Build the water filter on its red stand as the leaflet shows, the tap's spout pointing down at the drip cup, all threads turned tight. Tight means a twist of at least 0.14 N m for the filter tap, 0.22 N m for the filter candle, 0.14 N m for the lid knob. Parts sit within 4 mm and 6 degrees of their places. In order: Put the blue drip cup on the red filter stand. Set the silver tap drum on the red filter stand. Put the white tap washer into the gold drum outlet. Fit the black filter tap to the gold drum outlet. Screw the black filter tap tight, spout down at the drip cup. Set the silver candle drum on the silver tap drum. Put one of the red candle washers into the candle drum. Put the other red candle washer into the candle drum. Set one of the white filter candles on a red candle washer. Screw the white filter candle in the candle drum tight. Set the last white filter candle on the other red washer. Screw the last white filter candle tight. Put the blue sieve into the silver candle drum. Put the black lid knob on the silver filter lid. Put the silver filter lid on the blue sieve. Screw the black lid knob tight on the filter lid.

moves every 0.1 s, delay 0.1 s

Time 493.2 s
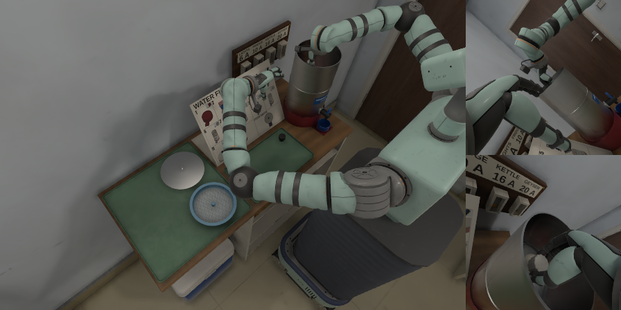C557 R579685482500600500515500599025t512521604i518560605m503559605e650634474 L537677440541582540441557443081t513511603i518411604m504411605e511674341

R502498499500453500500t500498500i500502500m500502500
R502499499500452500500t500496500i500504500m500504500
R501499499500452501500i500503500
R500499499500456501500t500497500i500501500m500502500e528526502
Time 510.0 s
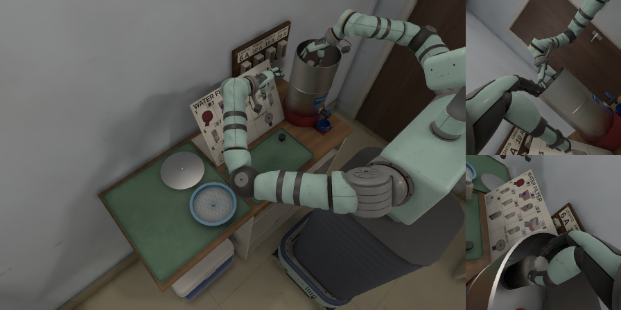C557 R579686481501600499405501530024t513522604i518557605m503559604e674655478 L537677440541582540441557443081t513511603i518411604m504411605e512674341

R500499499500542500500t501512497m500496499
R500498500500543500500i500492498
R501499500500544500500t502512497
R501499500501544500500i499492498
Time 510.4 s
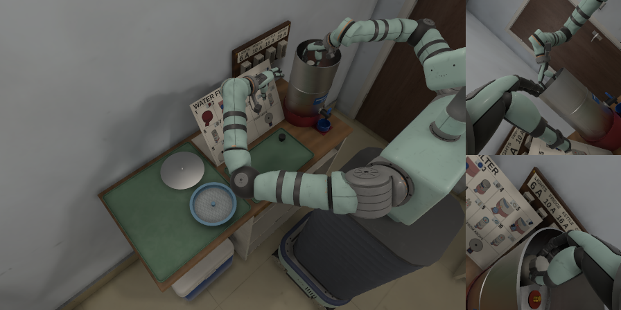C557 R579686481500600499442501582023t513522604i518557605m503559604e666648478 L537677440541582540441557443081t513511603i518411604m504411605e512674341

R501499499500544500500
R502499499500544500500
R502499499500544500500
R502498499500541500500
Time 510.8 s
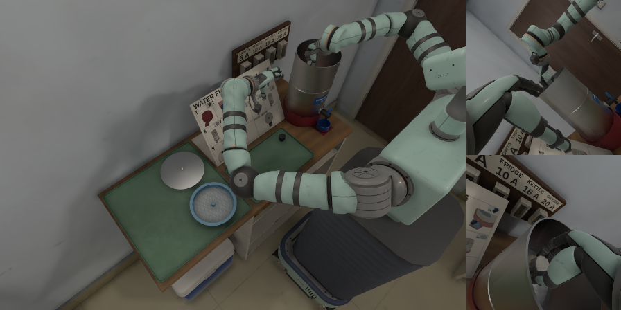C557 R579686481500600499506501600023t513522604i518557605m503559605e651637475 L537677440541582540441557443081t513511603i518411604m504411605e512674341

R502498499501525500500
hold
hold
hold
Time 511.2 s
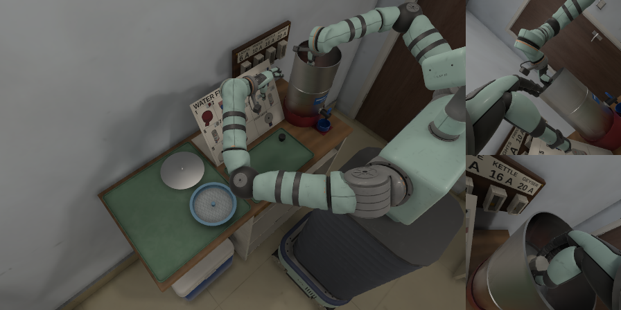C557 R579686481500600500527500596023t514522604i518557605m503559605e646632472 L537677440541582540441557443081t513511603i518411604m504411605e512674341

R502498499499496500500t501507498i500495499m500497499
R501498499499490500500t500501500i500499500m500499500
R501499498499475501500t499499500i500501500m500501500
R501499498500459501500t499498500i500501500m500502500
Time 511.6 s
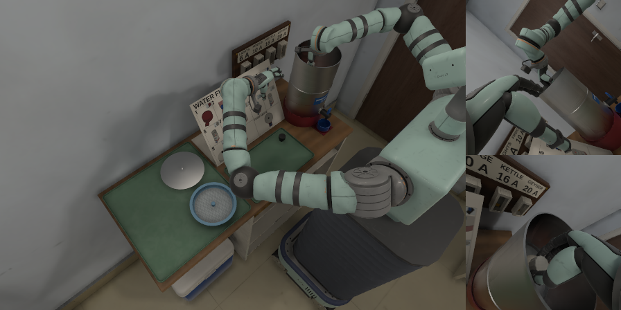C557 R578686481500600499508501600025t514522604i518559605m503559605e650636474 L537677440541582540441557443081t513511603i518411604m504411605e512674341

R502499499500453501500t499498500i500502500m500503500
R502499499500452500500t499497500i500502500m500503500e536534508
R501499499500452500500m500502500
R500499499500455501500m500499500
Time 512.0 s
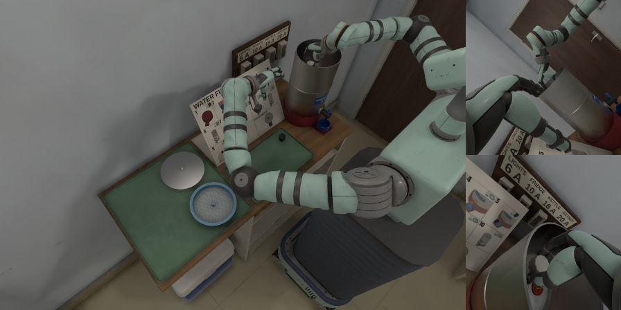C557 R579686481501600500440501580030t513519604i518561605m503562605e666649478 L537677440541582540441557443081t513511603i518411604m504411605e512674341

R500498499500472501500t500498500m500499500
R500498500500490501500m501500500
R500498499i500501500
Rt499499500
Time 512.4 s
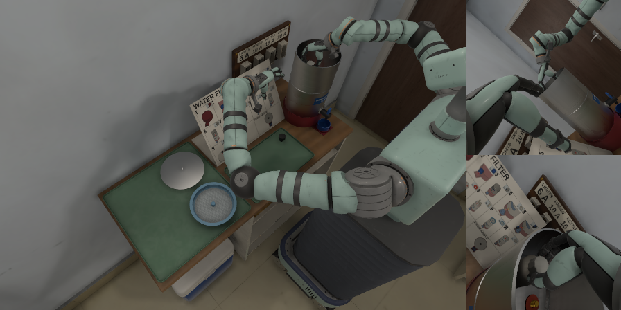C557 R579686481500600500421500562032t513517604i518562605m504562605e670652478 L537677440541582540441557443081t513511603i518411604m504411605e512674341

hold
hold
R501499499500479500500t500504500i500496500m500496500
R501499499500460500500i500495500
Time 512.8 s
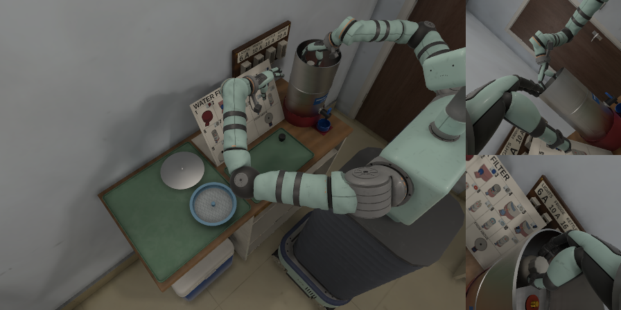C557 R579686481501600500414501551032t513517604i518562605m504562605e672653478 L537677440541582540441557443081t513511603i518411604m504411605e512674341

R501498500500465500500t500504500i500495500m500496500
R501498500500478501500t500501500i500499500m500501500
Rt500505499i500498499m499500500
R500499499500503500500t500510497i499495498m500499499
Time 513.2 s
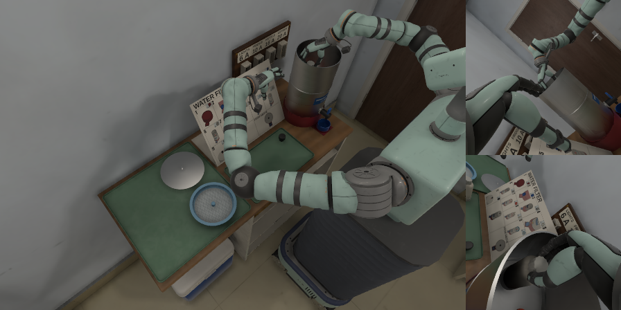C557 R579686481500600500401500517027t513519604i518558605m504559605e674656478 L537677440541582540441557443081t513511603i518411604m504411605e512674341

R500499499500520499500t500508498i500496499
R500499499500535499500t500509498i500495499m500497499
R500498499500542500500
R500498499500544500500t502510498i499494499
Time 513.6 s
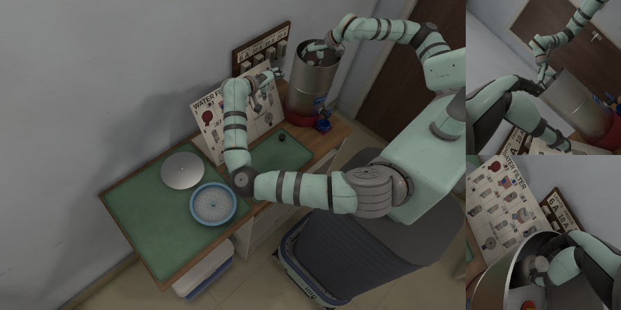C557 R579686481501600499419501558024t512521604i518557605m503559604e671651478 L537677440541582540441557443081t513511603i518411604m504411605e512674341

R501499500500544500500t502511498i499493499m500496500e472486499
R501499500500544500500i499492498m500496499
R501499499500544500500
R502499499501543500500t502511497
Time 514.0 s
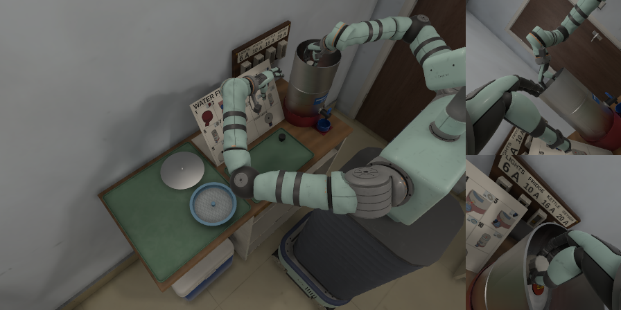C557 R578686481500600499473501596023t513522604i518557605m503558605e658643477 L537677440541582540441557443081t513511603i518411604m504411605e512674341

R502499499501543500500
R502498500500541500500
R502498499500526500500t502510498i499493498
Rt502508498i499494498m500497499
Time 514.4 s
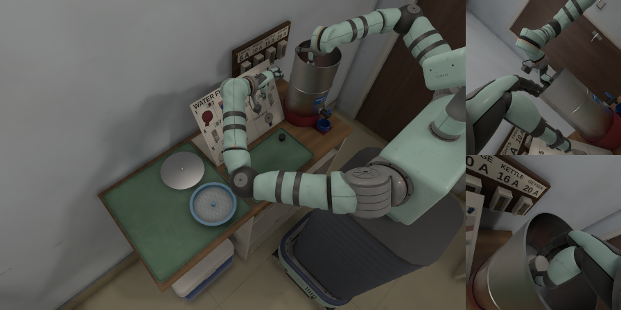C557 R579686481500600500527500596023t513522604i518557605m503558605e646633472 L537677440541582540441557443081t513511603i518411604m504411605e512674341

R502498499t502507499i500495499m500498500
Rt501508498i500493498m500497499
Rt501506499i500495499m500498500
R501498499500497500500t500503500i499498500m500499500
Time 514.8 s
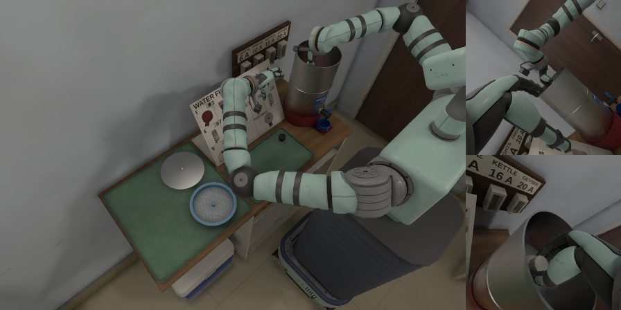C557 R579686481500600500527500596024t514522604i518558605m503558605e645632472 L537677440541582540441557443081t513511603i518411604m504411605e512674341

R501498499500493500500t499500500i499500500m500501500
R501499498500480501500t500499500i500501500
R501499498500463501500t500498500i500502500m500502500e529532513
R502499499500454500500t500497500i500502500m500502500
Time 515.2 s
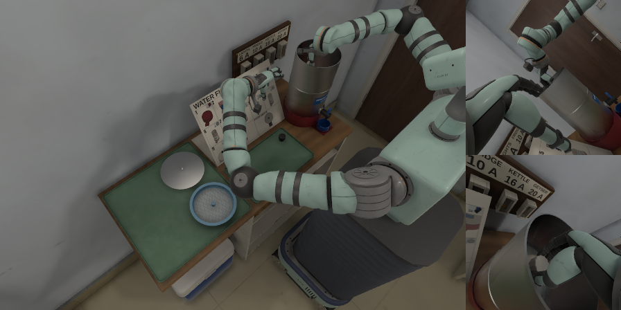C557 R578686481500600500496500600027t514520604i518560605m503560605e653639476 L537677440541582540441557443081t513511603i518411604m504411605e512674341

R502499500500452500500m500502500
R501498499500452501500
R500499499500453501500t500498500
R500498499500467501500t499498500
